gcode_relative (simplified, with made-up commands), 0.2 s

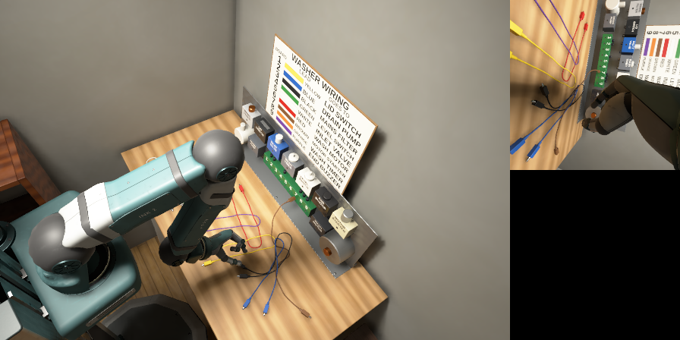R 404 -143 146, 32 -67 -67, 90 43 0, 15, tips 15 26 124, 15 68 125, 6 43 74. Base. Camera 110 -425 1134, 44 40 -80, 73 -68 7

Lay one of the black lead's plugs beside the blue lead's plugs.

G91 G1 X-3.8 Y1.9 Z-8.1 A-0.2 B0.0 C0.3 S15.0
